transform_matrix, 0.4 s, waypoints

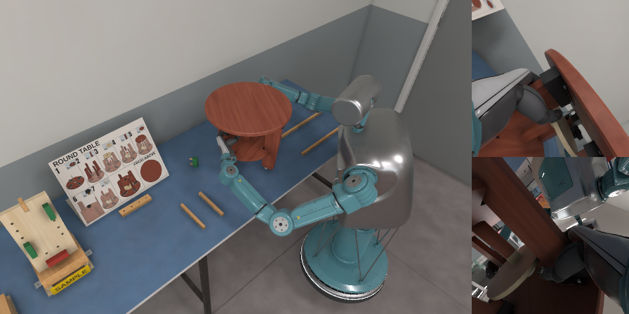R 561 -203 270, 40 89 21, -91 41 2, 34, tips 15 22 124, 21 70 125, 4 70 125. L 635 -7 271, -39 -88 28, -91 41 3, 35, tips 15 -23 124, 21 -71 126, 5 -75 125. Base. Camera 390 1117 1216, 15 -70 -70, -97 -22 2
right matrix: 0.063 -0.914 0.402 0.561 0.198 0.406 0.892 -0.203 -0.978 0.023 0.206 0.270; gripper: 0.034; thumb: 0.015 0.022 0.124; index: 0.021 0.070 0.125; middle: 0.004 0.070 0.125
left matrix: 0.141 -0.911 -0.388 0.635 0.243 0.412 -0.878 -0.007 0.960 0.030 0.279 0.271; gripper: 0.035; thumb: 0.015 -0.023 0.124; index: 0.021 -0.071 0.126; middle: 0.005 -0.075 0.125
base: 0.000 0.000 0.000

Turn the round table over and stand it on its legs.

right matrix: 0.073 -0.909 0.410 0.534 0.194 0.416 0.888 -0.272 -0.978 0.015 0.207 0.262; gripper: 0.032; thumb: 0.015 0.024 0.124; middle: 0.004 0.071 0.125
left matrix: 0.140 -0.909 -0.392 0.658 0.237 0.415 -0.878 0.053 0.961 0.030 0.274 0.260; gripper: 0.032; thumb: 0.015 -0.024 0.124; middle: 0.003 -0.072 0.125
